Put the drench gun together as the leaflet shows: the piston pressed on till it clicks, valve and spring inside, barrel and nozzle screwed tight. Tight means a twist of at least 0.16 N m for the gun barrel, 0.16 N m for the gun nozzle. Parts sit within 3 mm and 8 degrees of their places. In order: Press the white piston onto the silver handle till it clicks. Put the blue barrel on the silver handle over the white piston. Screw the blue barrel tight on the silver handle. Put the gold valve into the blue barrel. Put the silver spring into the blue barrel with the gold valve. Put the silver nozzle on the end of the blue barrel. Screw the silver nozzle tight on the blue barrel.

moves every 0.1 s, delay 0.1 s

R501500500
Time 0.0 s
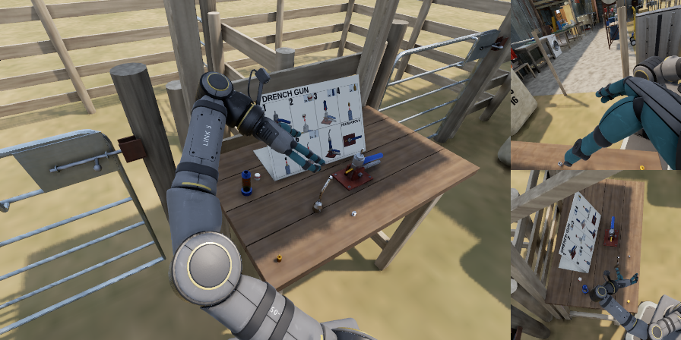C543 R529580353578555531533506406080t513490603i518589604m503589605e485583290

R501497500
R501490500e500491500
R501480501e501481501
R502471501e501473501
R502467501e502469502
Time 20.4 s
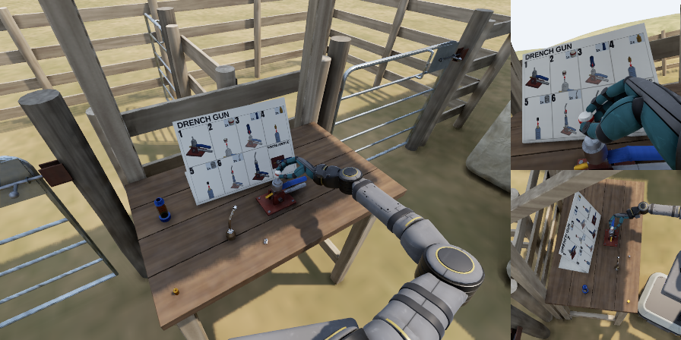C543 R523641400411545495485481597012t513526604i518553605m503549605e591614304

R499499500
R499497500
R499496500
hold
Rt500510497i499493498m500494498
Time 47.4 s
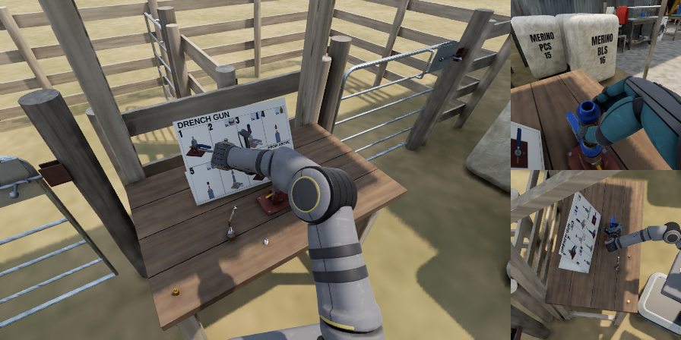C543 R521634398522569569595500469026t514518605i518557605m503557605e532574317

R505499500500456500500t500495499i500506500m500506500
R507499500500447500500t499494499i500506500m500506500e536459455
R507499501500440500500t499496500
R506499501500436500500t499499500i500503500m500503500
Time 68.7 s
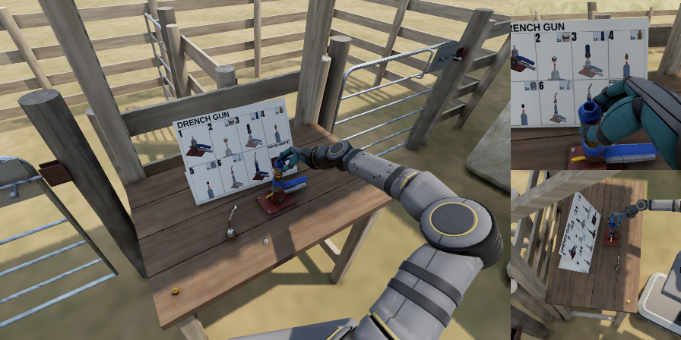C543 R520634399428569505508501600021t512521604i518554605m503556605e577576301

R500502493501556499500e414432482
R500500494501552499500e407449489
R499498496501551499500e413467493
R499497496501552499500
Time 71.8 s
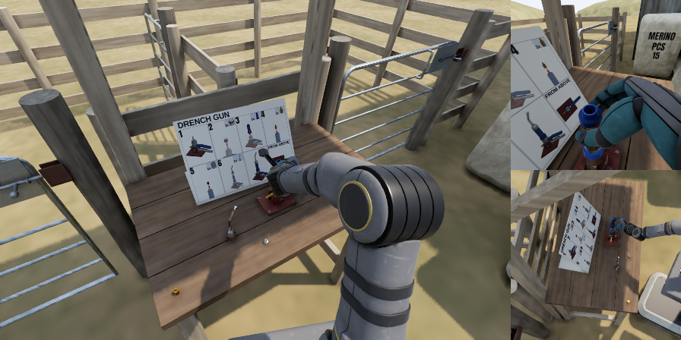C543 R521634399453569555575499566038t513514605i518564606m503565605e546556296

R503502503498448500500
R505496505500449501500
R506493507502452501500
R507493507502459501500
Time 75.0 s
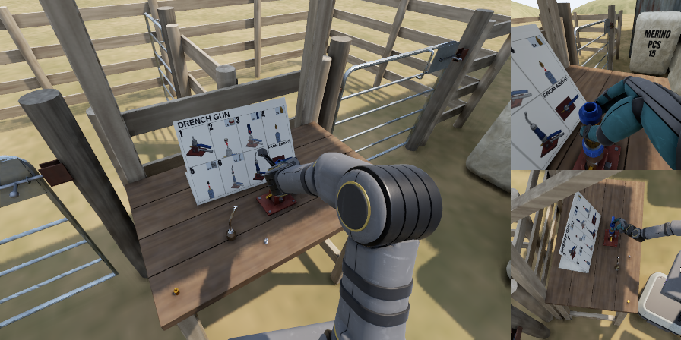C543 R521634399469569566591500542021t510522604i516555606m502556605e539557298

R498500496499535500500
R498501498499534500500
R497501498500534500500
R497501499500534500500t510531487i501478491m501488495
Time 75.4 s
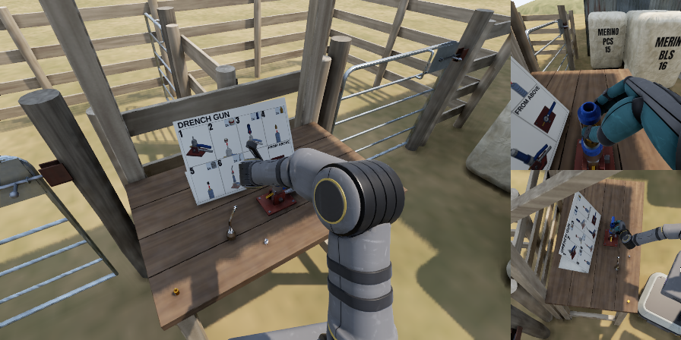C543 R521634399498569572600501502021t508522604i516555606m503556606e534562306

R497501499500534499500
R498501499500534499500
R498501499500532499500
R498501500500529500500
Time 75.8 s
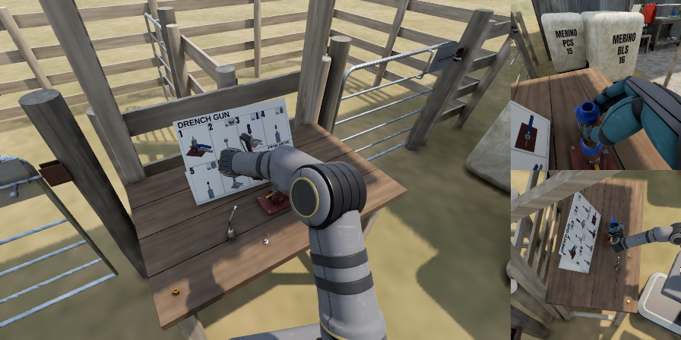C543 R520634398520570569596501471019t507524603i518556606m503555605e527571314

R500502503500520500500t513529488i499477490
R501501503
hold
R503501503501502499500
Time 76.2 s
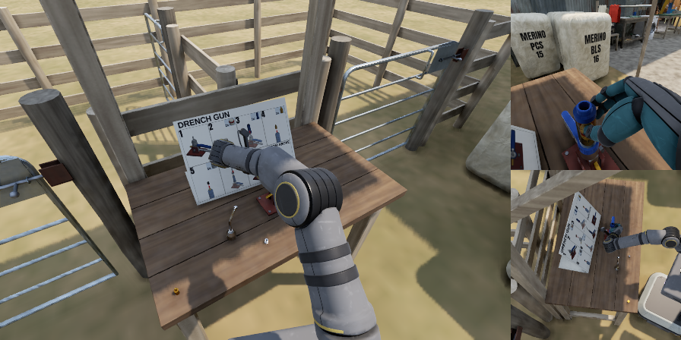C543 R520634397531570564589501455017t507525603i521556606m503554605e524577318

Rt514528488m500491496
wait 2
R503500504t508515496i497487496m500495498
Rt499500500i500499500m501500500
R503500504501499499500t500499500i500501500m500501500
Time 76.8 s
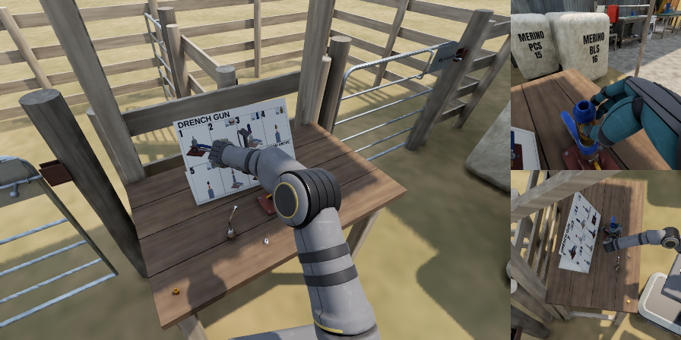C543 R520634397532570564589501454018t508525603i521556606m503554605e523577318

Rt500498500i500501500m500502500
R503501503500498500500t501498500i500502499m500503500
R503501503500497500500t501497500i500502499m500504500
R503500503500493500500t504491501i499508499m500510500
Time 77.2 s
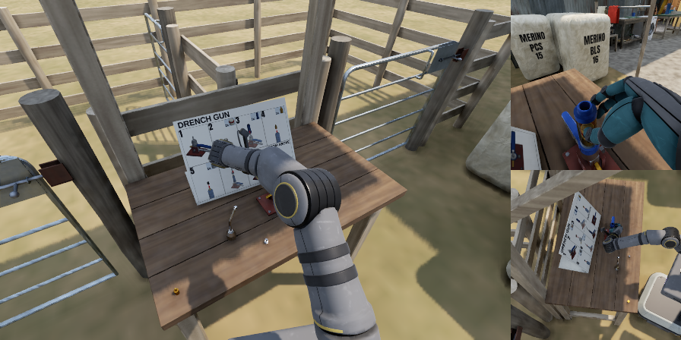C543 R520634398532570564589501455023t506521603i521558606m503556605e524577318

R504500502501488499500t506490502i498507500
R503499501501482500500t506492502i498505500m500506501
R503499500501479500500t503498501i498501500
R502499499500484500500
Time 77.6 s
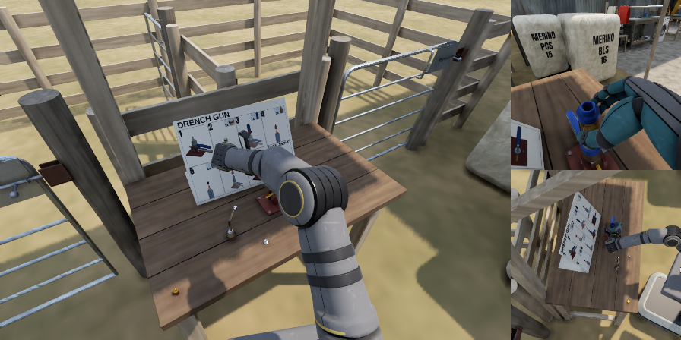C543 R521635398523569568595500467040t512512605i519565606m503565605e527571314

R501500499500490500500t500502500
R501500500
Rt500501500
hold
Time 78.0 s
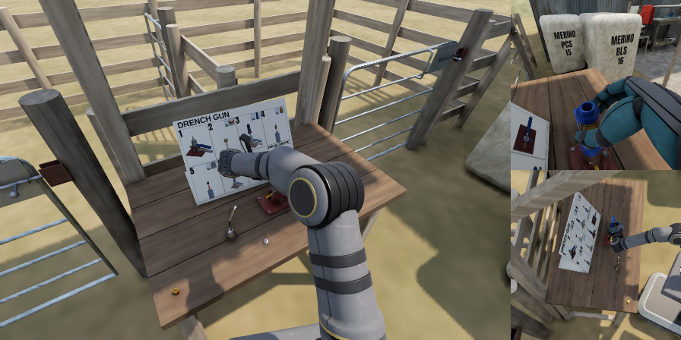C543 R521634398515569571598500479039t512513605i518565605m503565606e528569312

hold
R501500500500501500500t500505500i500495500m500494500
hold
R501500500500502500500t500505500i500495500m500494500
Rt500505500i500494500m500494500
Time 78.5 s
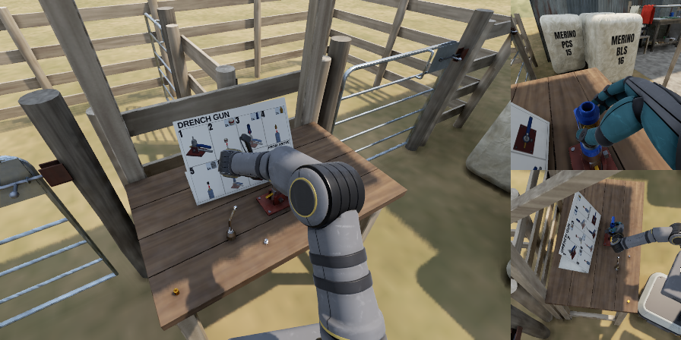C543 R521634398516569570598500478030t513517605i518561605m503560606e528569312

Rt500505500i500494500m500494500
R501500500500502500500t500500499i500494500m500494500
Rt500502499i500498499m500498499
R500500500500503500500t501515497i499493498m501496498
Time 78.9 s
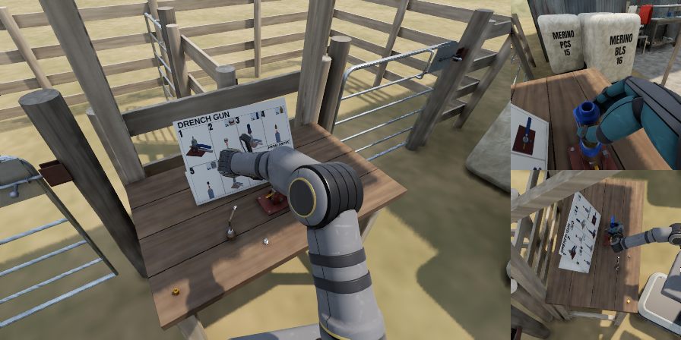C543 R521635398517569570597500476025t513518605i518556606m503555606e528570313

R499499500500506500500t503527492i499486495m501493497
R499499500500512500500t504535486i499480492m501489495
R499499501500519500500t504532486
R499499501500524500500t504532487i499479492m500488495
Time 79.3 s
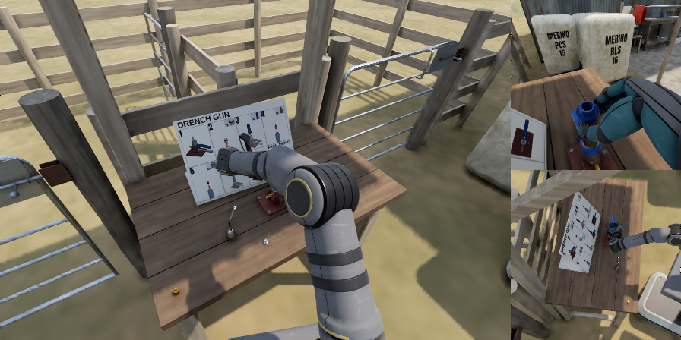C543 R521635398524569568594500466021t512522604i519555605m504555605e526573315

R499499501500525500500
R500499500500524500500m500487495
R500500500500517500500
Rt509531487i495479491m500486494
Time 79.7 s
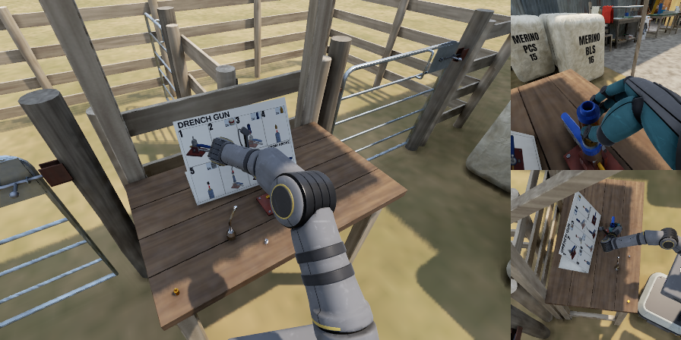C543 R520634398539570560584501445020t508522604i522555606m504556606e521583320

R502500499500504499500
Rt511530488
hold
Rt513531487
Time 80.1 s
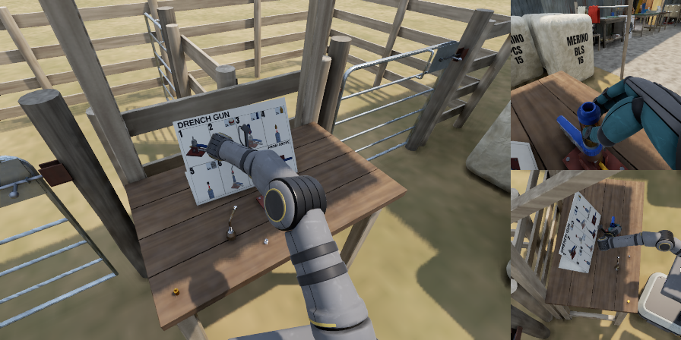C543 R520634398542569559581501441021t507522604i516556606m503556606e520584321

Rt507516496i500489497m501493497
Rt499500500i501500500m500501500
Rt500499500i500501500
Rt500499500i499502500m500502500
Rt500499500i499502500m500502500
Rt500499500i500503500m500503500
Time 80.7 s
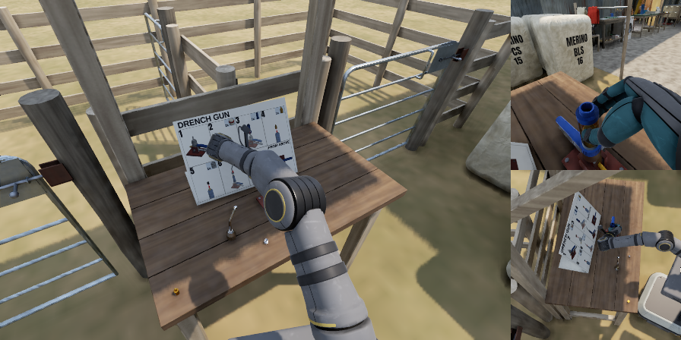C543 R521634398542569558581500441026t507519604i516558606m503558606e520585321

R500498499t502493500i500507499m500508499
R498493496t505487500i501511499m500512499
R494487491t506488500m500510499
R491479486t504495500i501506500
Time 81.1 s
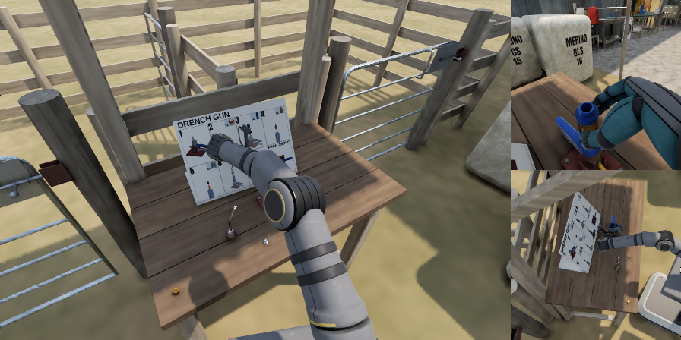C543 R520633397543569558580500441043t510511604i517566605m503567606e519584321

R488475483m501501500
R488474483
R490479486
hold
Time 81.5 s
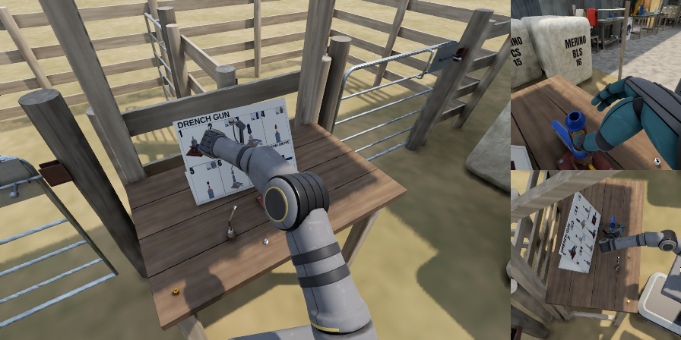C543 R517626392542569558581500441049t512508604i517570605m504570605e519578317

hold
R500498499t500501501
hold
hold
hold
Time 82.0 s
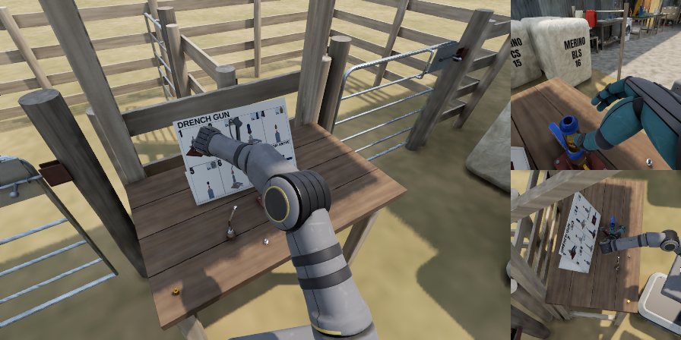C543 R515624391543569558580500441048t512509605i518570605m504570605e519577317

hold
hold
R502500500
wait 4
Rt500499500m500499500
Rt500495500i499506501m500490496
Rt500488500i497513500m500475483
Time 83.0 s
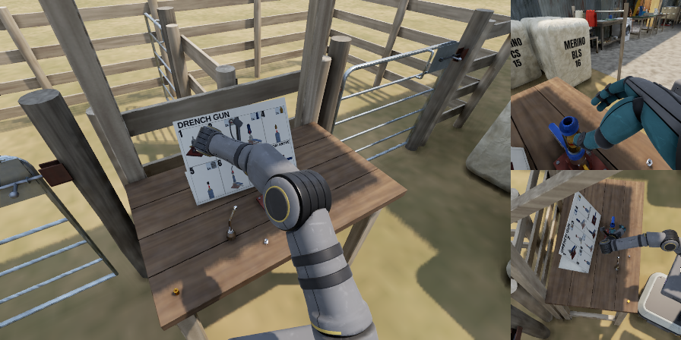C543 R516624391543569558580500441048t512509605i517570605m504569605e519577317

Rt500483499i496516499m501470468
Rt500485498i496513498m502478465
hold
hold
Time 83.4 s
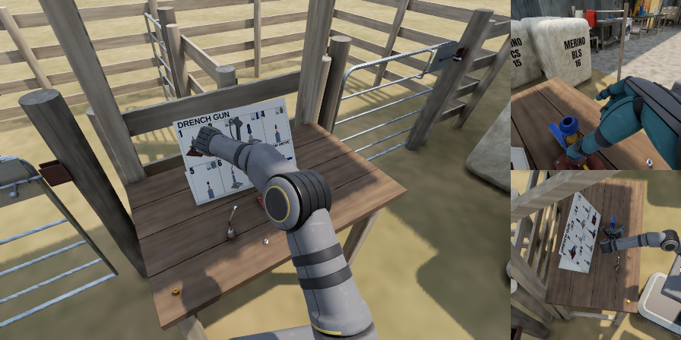C543 R516624391543569558580500441058t512492604i513588604m505538571e519577317

Rm500499495
Rm500500496
R497498497500499500500t500510501i500495501
R490495492500498500500t500516501i500489501
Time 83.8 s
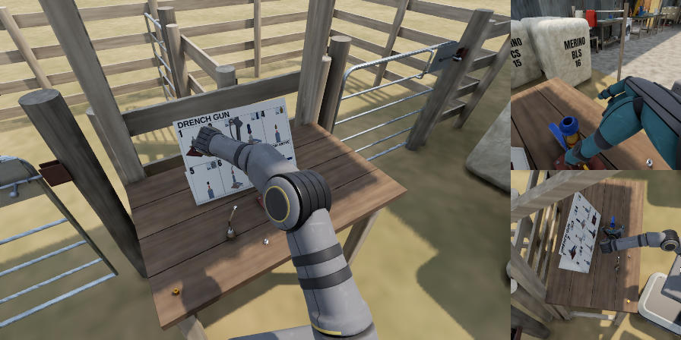C543 R516624391543569558580500441060t512490603i513589604m505537563e519577317

R481493487500493500500t500515501i500489501
R474495483500488500500t500512500i500487500
R471498480499482500500t500513500i500487500
R469502478499478500500t500513500i500488500
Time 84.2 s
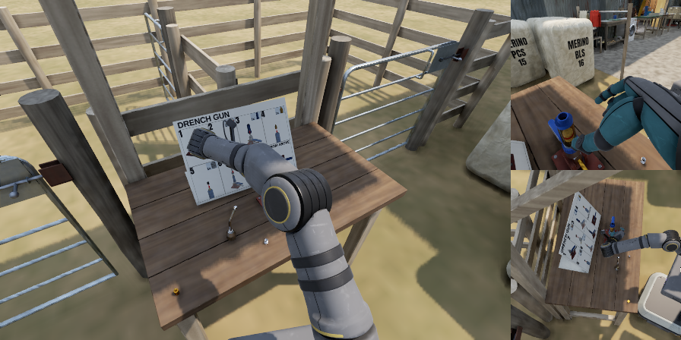C543 R510622387538569561585500447035t512507604i513574605m505537562e519573313

R469504478499475501500t500505500i500489500
R470505479499474501500t500502500i500495500
R472506480499474501500t500501500i500495500
R473507481498474500500t500503500
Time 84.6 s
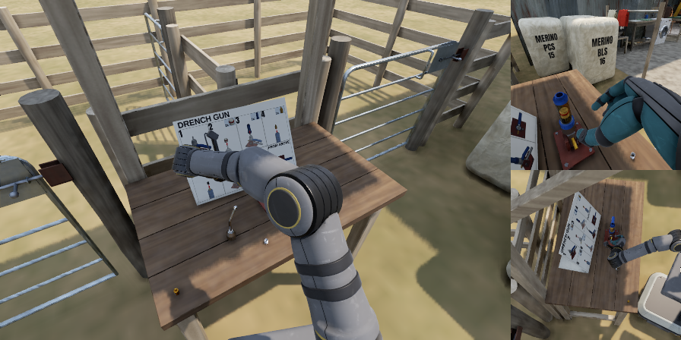C543 R499624380520570569596500472021t512515605i513562605m505537562e520565306

R475508482498475500500i500496500
R476508483498475500500t501512497i501487497m500500498
R478508483499474501500t500503500i500497500m499500500
R479509484499474500500t500499500i500503500m500500501
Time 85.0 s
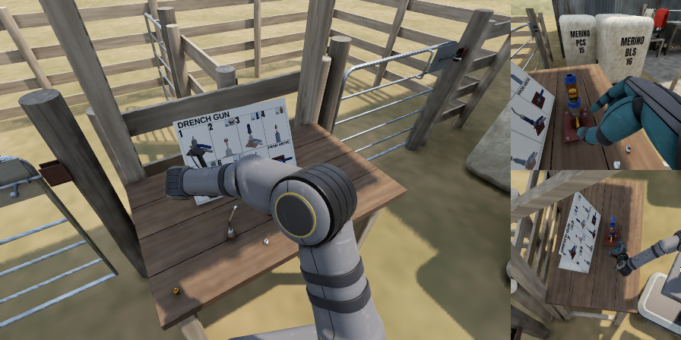C543 R490626375501571571600500500010t513522604i513554604m505537561e522560300

R481509484499474500500
R482510485499474500500
R482510485498474500500
R482510486498474500500
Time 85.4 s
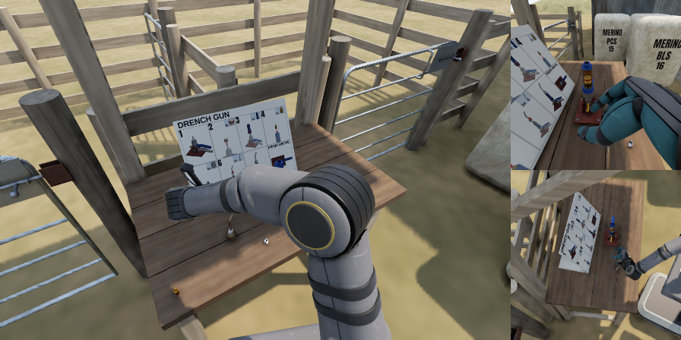C543 R483629369481571567596500528016t512519604i513560605m505537563e525556294

R483511486498475500500
R484511487499475500500
R485511486499474500500
R486511486499474500500
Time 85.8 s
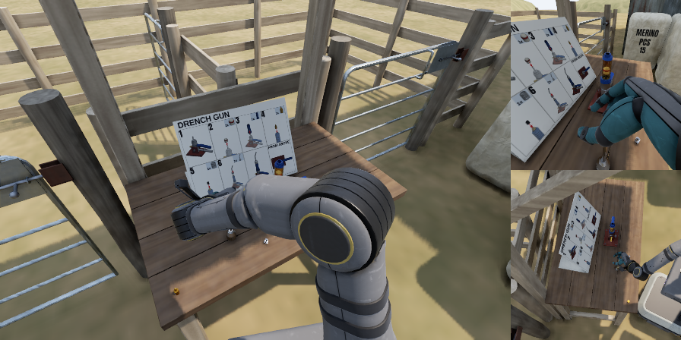C543 R477633364463572558584500554017t512519604i513560605m505537563e527553289

R487512486499474499500
R487513487499474499500
R487513487499474499500
R487513487499474500500
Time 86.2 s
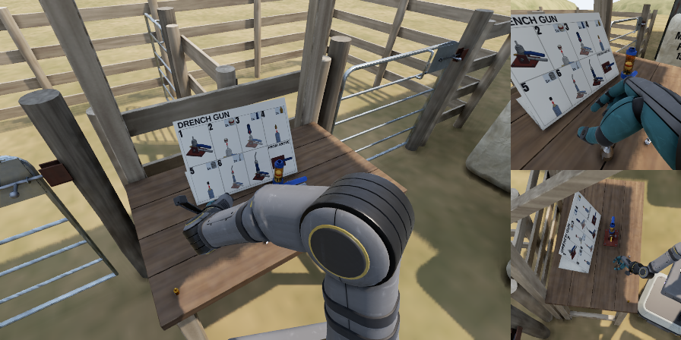C543 R471637360449573545566499576017t512519604i513560605m505537563e528552286

R488513486499474500500
R488514485499474500500
R489515485499474499500
R489515484499474499500
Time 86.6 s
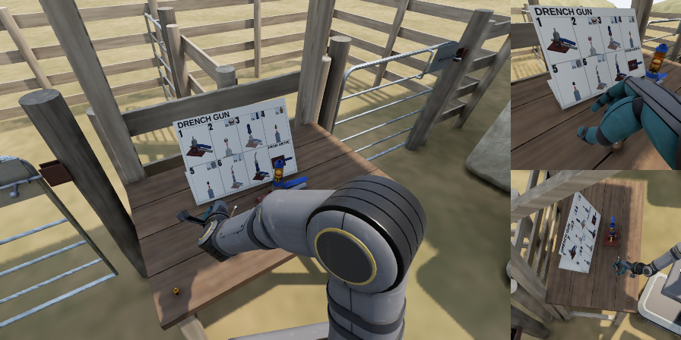C543 R467641354439574528542500591017t512519604i513560605m505537563e530551285

R490516484500474499500
R490516483500474499500e512505518
R490517483500474499500
R490517482499474499500
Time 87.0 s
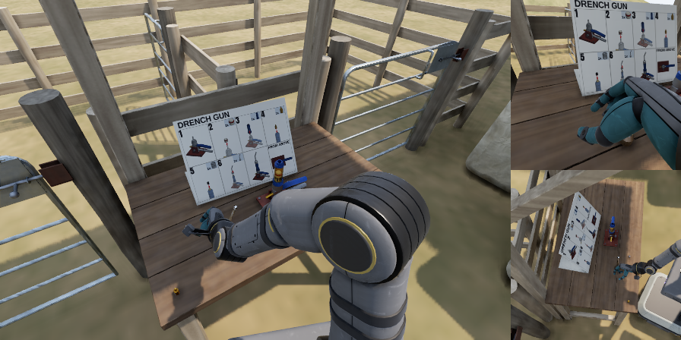C543 R463647348435575510515499599017t512519604i513560605m505537563e533553290

R491517481500474500500
R491518480500474500500
R492519478500473500500
R492520477500473499500
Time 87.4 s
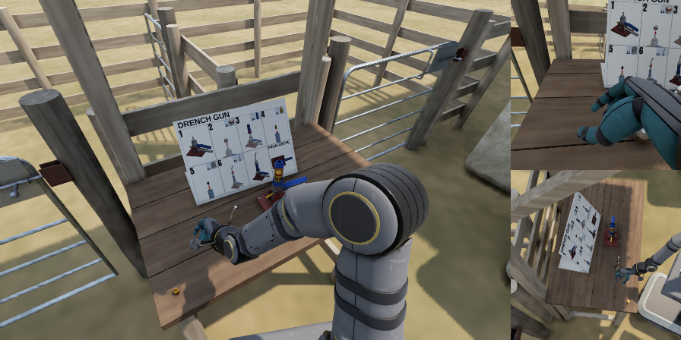C543 R460653342435576492486499599017t512519604i513560605m505537563e538557299

R493521475500474499500
R494523473500474499500
R495523471500476500500
R496523472500478500500
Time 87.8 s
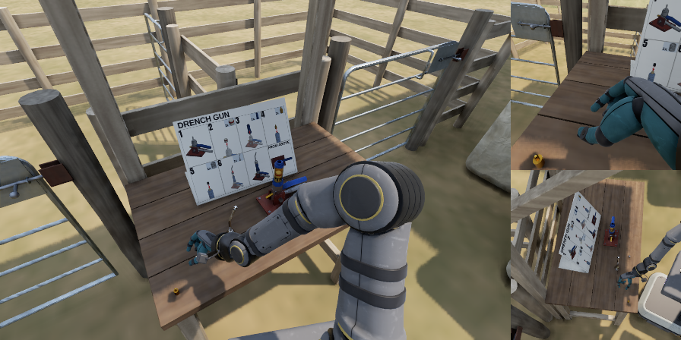C543 R458660333441577474459500591017t512519604i513560605m505537563e545565309

R496521474500483500500
R496520478500489500500
R496516484
R498510490
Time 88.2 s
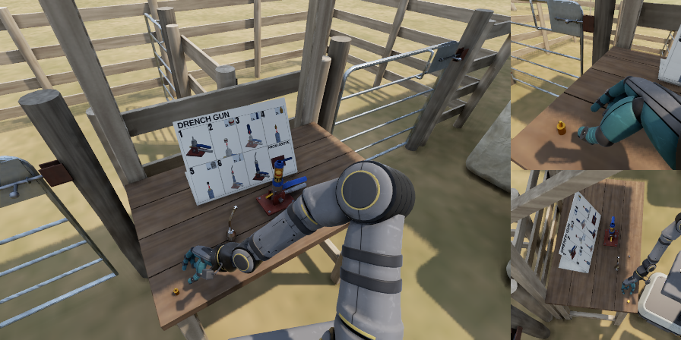C543 R457667324447577464443499582017t512519604i513560605m505537563e546572315

hold
hold
hold
hold
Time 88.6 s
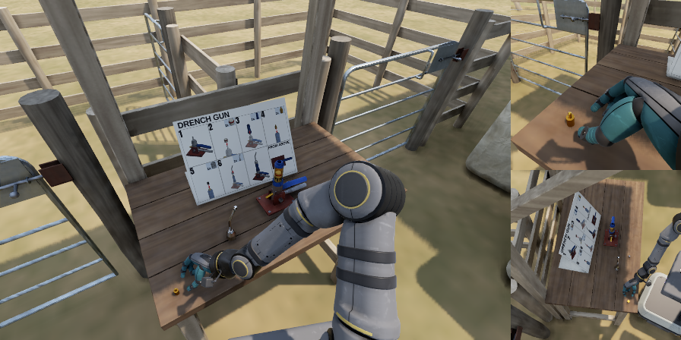C543 R457668322447577463442500582017t512519604i513560605m505537563e545572316

R495503497
R490506494500499499500
R486508491
R486508490
R489508491
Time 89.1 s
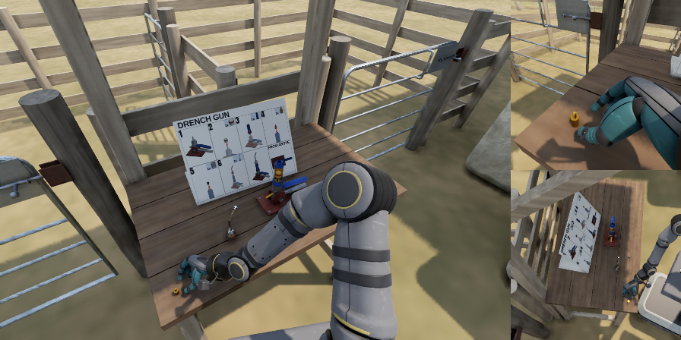C543 R454670320448577463442500581017t512519604i513560605m505537563e540573317

R491506493
R495504496
R497502498
R499501499
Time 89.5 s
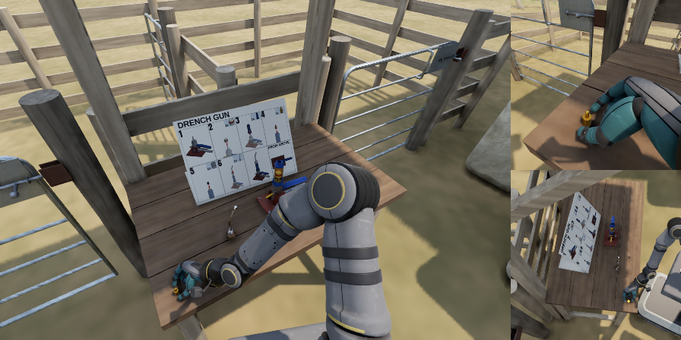C543 R451672318448577463442500581017t512519604i513560605m505537563e537574317

hold
hold
hold
Rt500505500i500497500
R500500501499500500500
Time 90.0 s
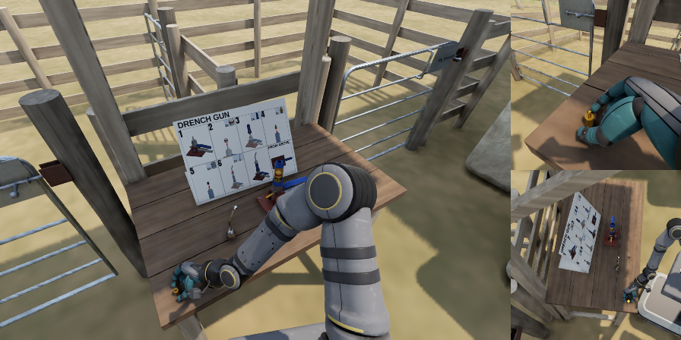C543 R450673318448577463442500581014t513521604i513559605m505537563e536574318

Ri500497500
Rt500504500i500496500
R501499500
Rt500503500i500496500
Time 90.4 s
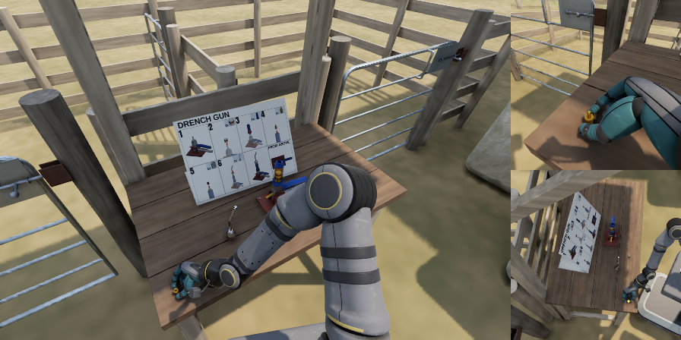C543 R450673318448577462442501581008t513525604i513555605m505537563e536574318

Rt500503500i500496500
Rt500503500i500496500
Rt500503500i500496500
Rt500504500i500496500
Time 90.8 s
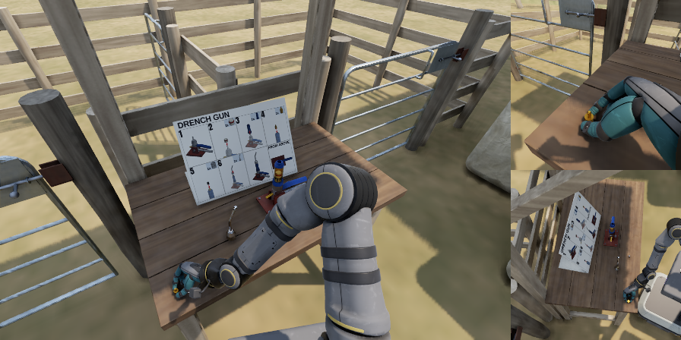C543 R450673318448577462442501581003t513528604i513551605m505537563e537574318

Rt500502500i500501500
R501498501t500503499i500497499m500500499
R503491505i501496498m500500497
R506482511501501500500t500504499i501494499
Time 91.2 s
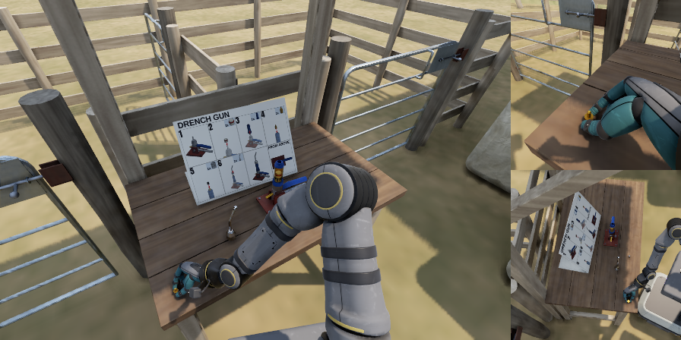C543 R451672318448577462442501581002t513529604i513551605m505537562e537574317

R513471521501502500500m500500497
R521463531500504500500m500500497
R528458539500506500500
R534456545500507500500m500500498
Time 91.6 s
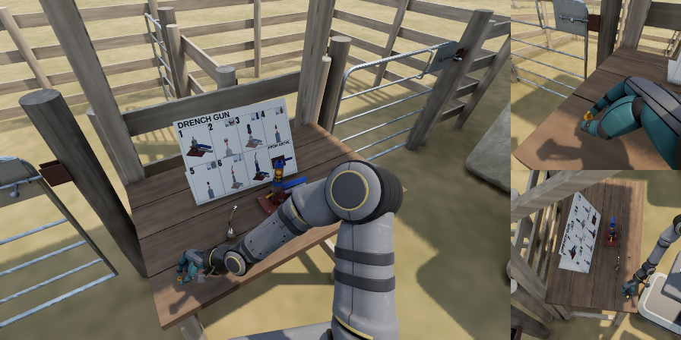C543 R456662326447577464444501583002t513528605i513550605m505537558e547568312

R537456547500508501500
R540457549500509501500
R542458549500509501500
R543459549500509500500
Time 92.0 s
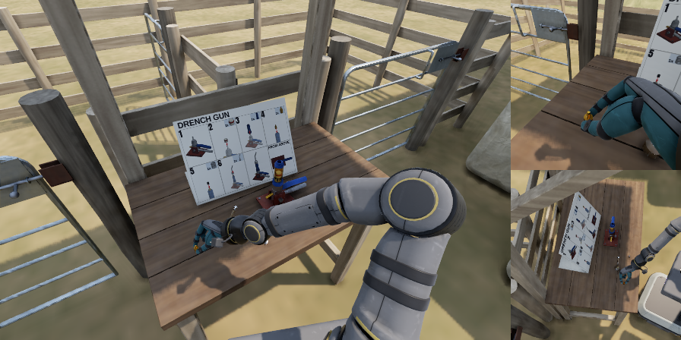C543 R467648342444577470453500588002t513528605i513550605m506537557e565568305

R544461549500509500500
R545462549500510500500
R547465549500510500500
R548467550500509500500
